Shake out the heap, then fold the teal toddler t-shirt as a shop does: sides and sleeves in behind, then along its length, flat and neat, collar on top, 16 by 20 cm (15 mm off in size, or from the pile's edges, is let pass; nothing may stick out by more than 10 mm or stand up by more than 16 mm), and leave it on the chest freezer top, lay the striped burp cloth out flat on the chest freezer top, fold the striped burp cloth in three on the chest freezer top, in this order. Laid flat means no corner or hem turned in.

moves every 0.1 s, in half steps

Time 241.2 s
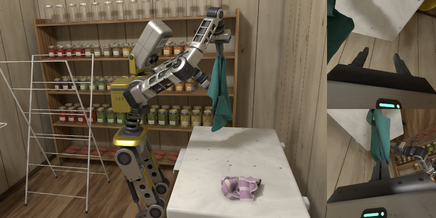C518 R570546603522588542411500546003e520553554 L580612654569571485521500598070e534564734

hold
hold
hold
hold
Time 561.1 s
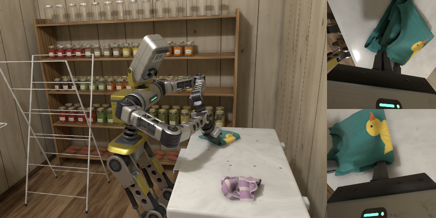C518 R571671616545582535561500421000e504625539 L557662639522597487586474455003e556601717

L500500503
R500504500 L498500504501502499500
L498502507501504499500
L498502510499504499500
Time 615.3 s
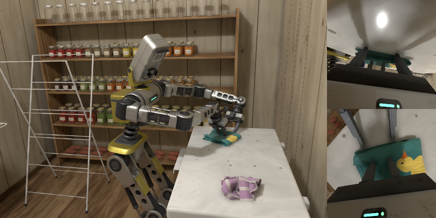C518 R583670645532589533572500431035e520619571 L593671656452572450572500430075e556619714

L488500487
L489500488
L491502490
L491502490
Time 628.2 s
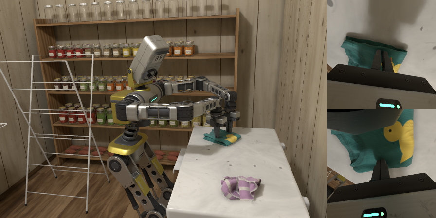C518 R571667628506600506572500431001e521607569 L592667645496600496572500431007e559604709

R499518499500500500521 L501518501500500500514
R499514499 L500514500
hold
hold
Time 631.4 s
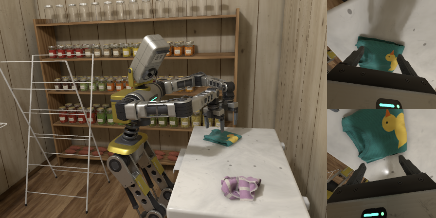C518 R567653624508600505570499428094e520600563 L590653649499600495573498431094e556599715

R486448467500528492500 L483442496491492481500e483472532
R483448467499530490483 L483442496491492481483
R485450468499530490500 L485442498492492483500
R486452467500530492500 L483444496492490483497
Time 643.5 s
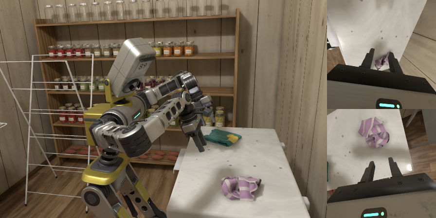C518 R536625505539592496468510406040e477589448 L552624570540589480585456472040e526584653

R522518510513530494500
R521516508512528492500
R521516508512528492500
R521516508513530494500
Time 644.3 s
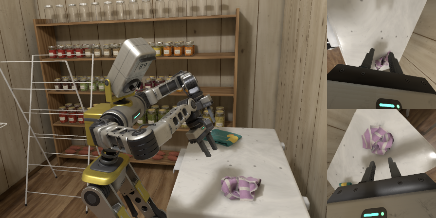C518 R546632508546589495434530432037e482593451 L552624570540589480585456472040e526584653

R521516508512530492500
R521516508513530494500
R524518508515528492500
R531528510515526489500
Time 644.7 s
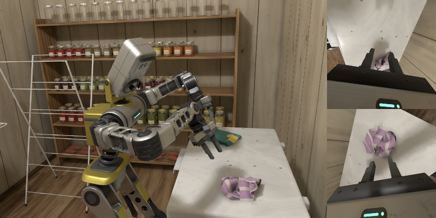C518 R551636510549587493422540451037e485596453 L552624571540589480585456472040e526584653

R540540512515526487500
R546546512515526487500
R546546512516526485500
R546546512516526485500
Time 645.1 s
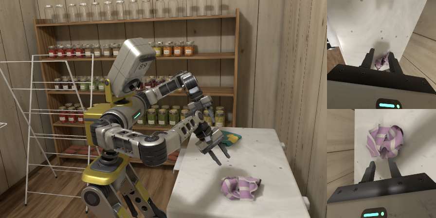C518 R559644512555583492419550469037e490603457 L552624570540589480585456472040e526584653

R546546512518526487497
R546546512518524487500
R543544509515522487500
R534538505508514490500e512520516
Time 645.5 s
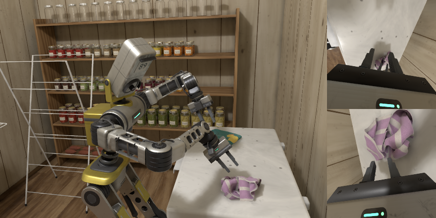C518 R568654515561579491421561491034e494610461 L552624570540589480585456472040e526584653

R527530500504506496500
R523526498
R521528497500500500500
R521526497
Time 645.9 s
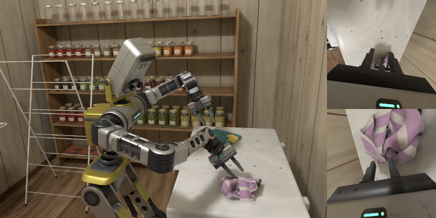C518 R575661514563577490422563497034e495613464 L552624570540589480585456472040e526584653

R521524497
R513516496
hold
hold
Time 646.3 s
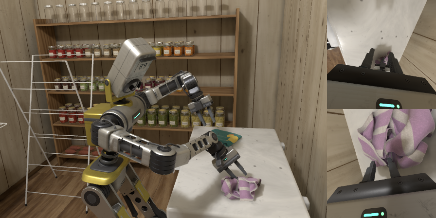C518 R578665514563577490422563496034e496615465 L552624570540589480585456472040e526584653

R500498500500500500492
hold
hold
hold
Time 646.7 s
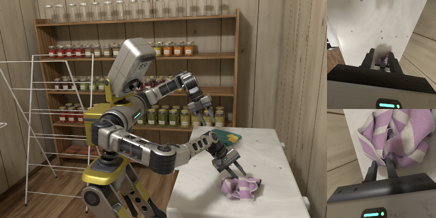C518 R578664514563577490422563496026e496615465 L552624570540589480585456472040e526584653

R500500500500500500491
hold
R500498500500500500493
hold
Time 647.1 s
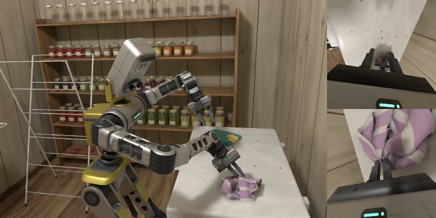C518 R578664514563577490422563496009e496615465 L552624570540589480585456472040e526585653

R500498500500500500497
hold
R500500500500500500506
hold
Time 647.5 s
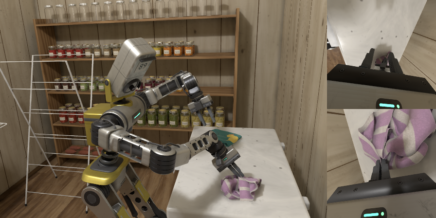C518 R578664514563577490422563496008e496615465 L552624570540589480585456472040e526584653

hold
hold
R500500500500500500492
hold
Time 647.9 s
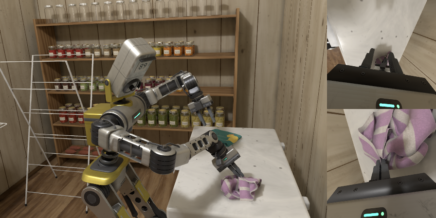C518 R578664514563577490422563496002e496615465 L552624570540589480585456472040e526584653

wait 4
R500496500
R500478500
R500456500
R499446501
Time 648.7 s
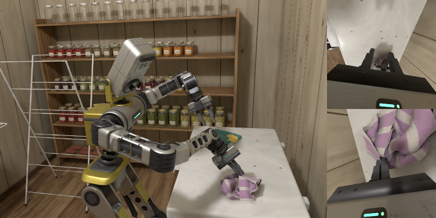C518 R578660514563577490422563496002e496612465 L552624570540589480585456472040e526584653

R500446500
R500448500
R500450500
R500468500
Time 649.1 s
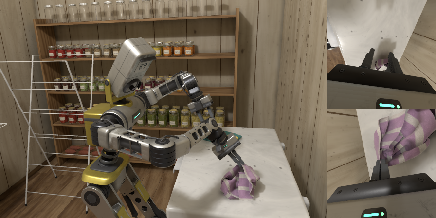C518 R578648514563577490423563496002e496607464 L552624570540589480585456472040e526585653

hold
hold
hold
R500500500
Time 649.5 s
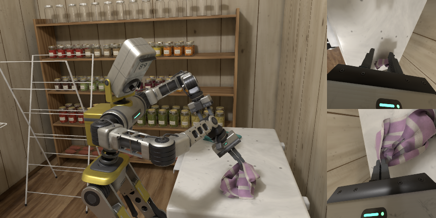C518 R578647514563577490422563496002e496606464 L552624570540589480585456472040e526584653

hold
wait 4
R494464505
R488426511
R485408513
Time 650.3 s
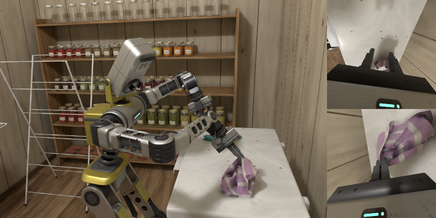C518 R577639515563577490423563496002e496603464 L552624570540589480585456472040e526584653

R485412513
R486412515
R486412515
R487416512
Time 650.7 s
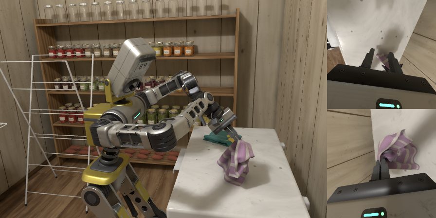C518 R574623518563577490422563496002e497593467 L552624570540589480585456472040e526585653

R490420509
R491424511
R491424511
R491424511
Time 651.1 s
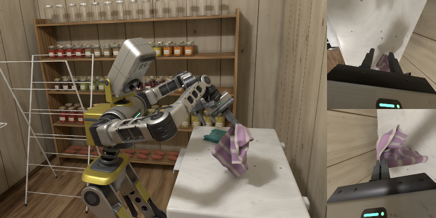C518 R571604520563577491422563496002e497585470 L552624571540589480585456472040e526584653

R491424511
R491424511
R491430511
R494456505
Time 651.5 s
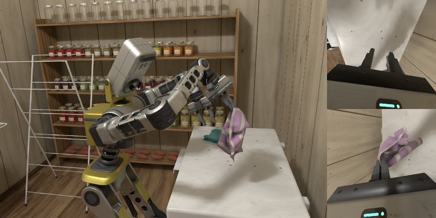C518 R569588523563577490422563496002e496576475 L552624571540589480585456472040e526584653

hold
R501500499
hold
hold
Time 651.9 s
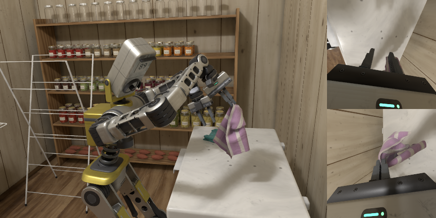C518 R569586523563577490422563496002e496575476 L552624570540589480585456472040e526584653

hold
R500500500
hold
hold
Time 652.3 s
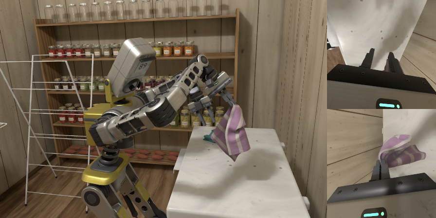C518 R569586523563577490422563496002e496575476 L552624570540589480585456472040e526584653

hold
hold
hold
hold
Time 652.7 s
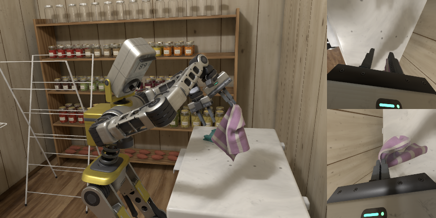C518 R569586523563577490422563496002e496575476 L552624570540589480585456472040e526584653

hold
hold
hold
hold
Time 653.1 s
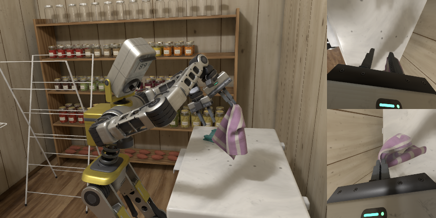C518 R569586523563577490422563496002e496575476 L552624570540589480585456472040e526584653

hold
hold
hold
hold
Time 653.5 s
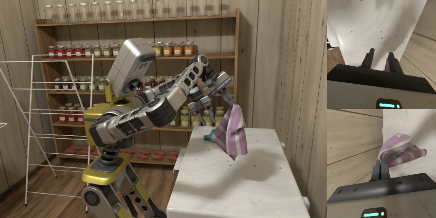C518 R569586523563577490422563496002e496575476 L552624570540589480585456472040e526584653

hold
hold
hold
hold
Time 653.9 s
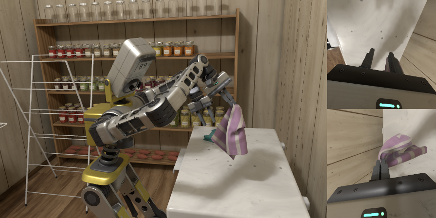C518 R569586523563577490422563496002e496575476 L552624570540589480585456472040e526584653

hold
hold
hold
hold
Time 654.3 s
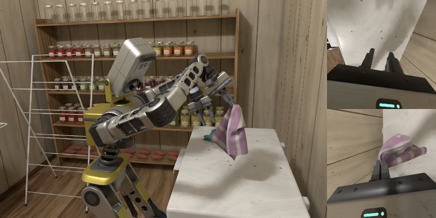C518 R569586523563577490422563496002e496575476 L552624570540589480585456472040e526584653

hold
hold
hold
hold
R500496503500492500500 L500498500503512495500
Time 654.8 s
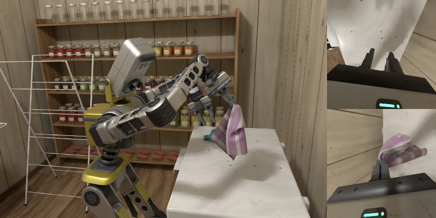C518 R569586523563577490422563496002e496575476 L552624570540589480585456472040e526584653

R498492504500484500500 L501496499506524489497
R497492505500482500500 L500494497508528485500
R495492507500480500500 L500492497508528485500
R498492507500480500500 L500492497509528486500
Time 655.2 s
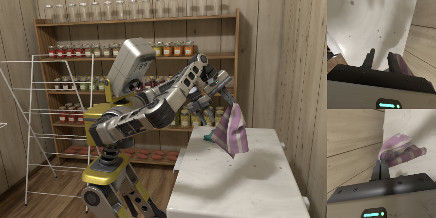C518 R569585524564577498424563487002e496576474 L552623570544587477573450454037e525585654

R497490505500480500500 L501494499508528488500
R497492505500482500500 L500496497508528488500
R497492505499482499500 L500496497508528485497
R497492505500482500500 L500494497508528485500
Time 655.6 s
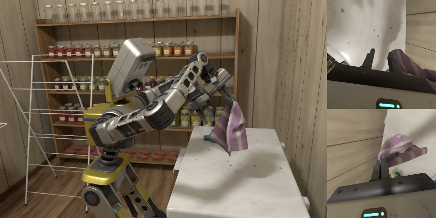C518 R568583525564577507426563476002e495577472 L552621569548583472557447437035e524586656

R497492505500480500500 L500494497508528488500
R497492505500480500500 L500494497508528488500
R497492505500480500500 L500494497508528485500
R495492507500482500500 L500494497508528485500
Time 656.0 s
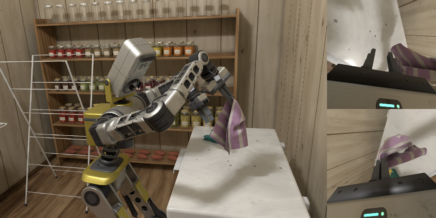C518 R567581526562577516430563466002e495578471 L552620569550580467536446424034e523587659

R495492507500482500500 L499494499508528488497e489498512
R497492505500482500500 L499494499508528488500
R497490505500480500500 L500492497506528486500
R497492505500480500500 L499494496508528485500
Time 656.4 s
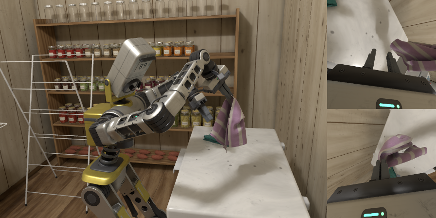C518 R566579528560577523435563458002e495579470 L552619569550578462517448417031e521587661

R495492507500482500500 L499494496509528486500
R494492505500482500500 L497494497508528488500
R494492505500480500500 L499494499506528486500
R495494507500482500500 L499494493501524480497
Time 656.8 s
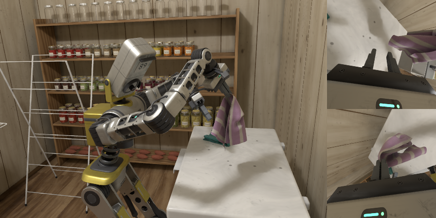C518 R565578529555577533442563448002e495579470 L552617568549574455491452412031e520589664

R497492508500484500500 L499494487496520474500
R497492508500482500500 L498494483492518473500
R497492508500482500500 L498494483492518473500
R497494508500482500500 L498492483492518473500
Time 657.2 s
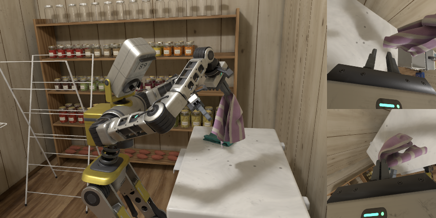C518 R565576530551577539449563442002e496579471 L552616565554564445472452417028e518592667

R497492508499484499500 L497492484492518473500
R497492508500484500500 L497492484492518473497
R495492507500482500500 L497492484492518473500
R495492507500482500500 L497492484492518473500e488514514
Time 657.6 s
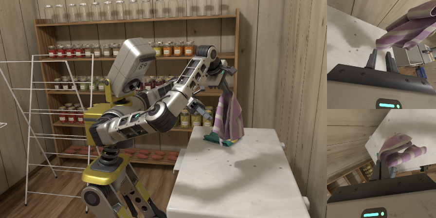C518 R564574532545577545457563435002e497579473 L551614561558546433449456426025e516597670

R497492508500482500500 L495492486492518473500e486514515
R497492508500484500500 L495492486492518473500
R495492507500484500500 L495492486490518474497
R495492507500482500500 L494490484490518474500
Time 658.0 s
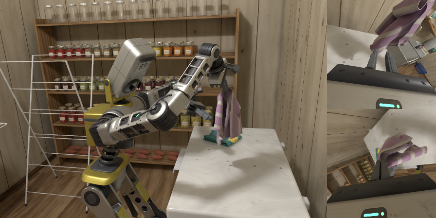C518 R563573534540577550464563431002e498579476 L550613558556532424434462435022e514600672

R495492507500482500500 L492492485492518473500
R497494508499482499500 L494492487492518473500
R495494507500484497500 L495492486492518473500
R495494507500484500500 L494492484492518473500e497536503
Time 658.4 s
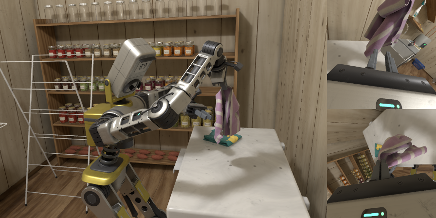C518 R562571535533577555474563427002e499578478 L549611555550516415420473447022e512605673

R497494505500484500500 L491494484493518474497e497556503
R497492508500484500500 L491494487493518474500e496568496
R494492508500484500500 L492492488490518474500e493566495
R495492507500482500500 L492492488490518474500e495556491
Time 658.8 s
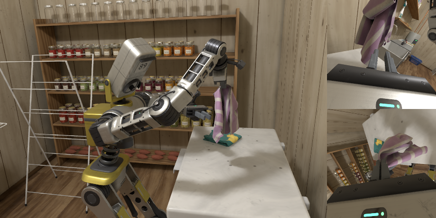C518 R561570537526577559484563424002e500577482 L546609552539500408408489462019e512618673

R497492505500482500500 L494494487492516473500
R497496505500488500500 L495496491494510481500
R499498501
L499500499499502499500
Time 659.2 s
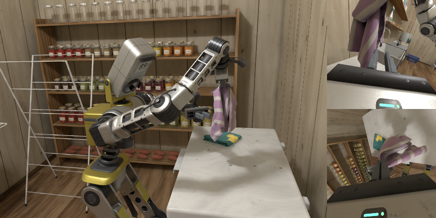C518 R561569538520577561491563423002e500575484 L545608550531491405405500469019e511624671

hold
hold
hold
hold
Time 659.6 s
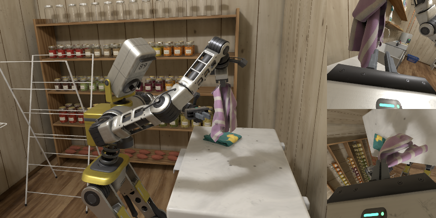C518 R561569538520577561491563423002e500575485 L545609550530491405405500470019e511624671

hold
hold
hold
hold
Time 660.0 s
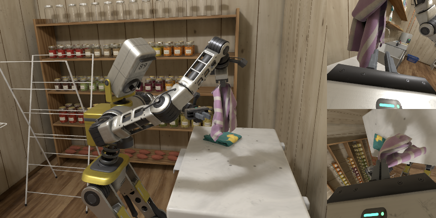C518 R561569538520577561490563423002e500575484 L545609550530491405405500470019e511624671

hold
hold
hold
hold
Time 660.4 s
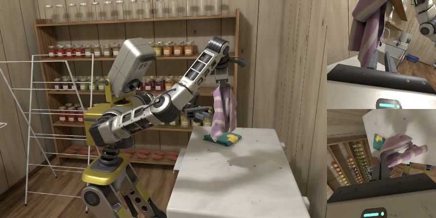C518 R561569538520577561490563423002e500575484 L545609550530491405405500470019e511624671

hold
hold
hold
hold
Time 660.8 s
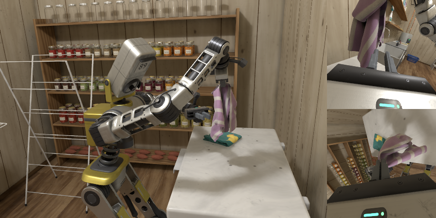C518 R561569538520577561490563423002e500575484 L545609550530491405405500470019e511624671

hold
hold
L505498485500494500500
L507498469500490500500e525536464
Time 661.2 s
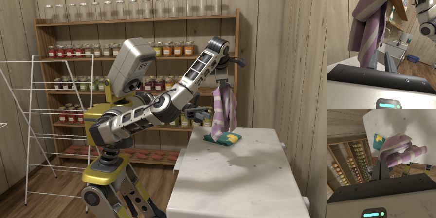C518 R561569538520577561490563423002e500575484 L546608549532491406405500468019e512625670

L509498462501490501500e528546453
L510498464501490501500e525548448
L510498464500488500500e523550445
L509498462500488500500e522548440
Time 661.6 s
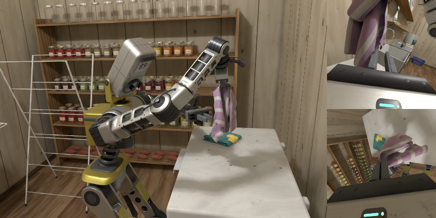C518 R561569538520577561490563423002e500575484 L548608541539492408408500461019e518635659

L512498465e517540447
L514496468e514530453
L516496470e512524457
L513498470e509524457
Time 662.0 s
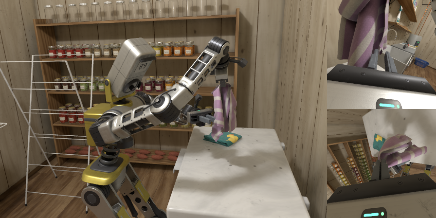C518 R561569538520577561490563423002e500575485 L550607534542492409409500458019e521642649

L513498470e507524456
L513496472e506520459
L508498482e503512473
hold
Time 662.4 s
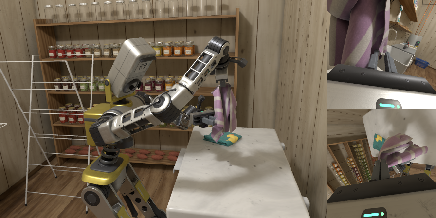C518 R561569538520577561490563423002e500575484 L553607528542492409409500458019e522646641

hold
hold
hold
hold
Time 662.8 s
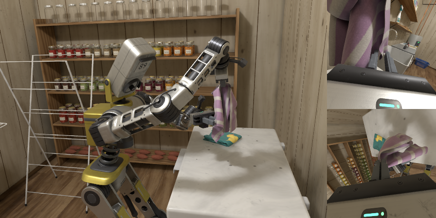C518 R561569538520577561490563423002e500575484 L553607528542492410409500458019e522646641

hold
hold
L505498493500500500497
L508498488499500499490e502508482
Le499510484
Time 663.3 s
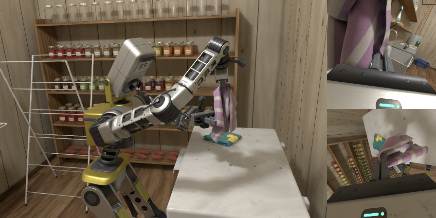C518 R561569538520577561490563423002e500575484 L554607526542491410409500458008e523647639

L502500496
hold
hold
L500500500500500500495
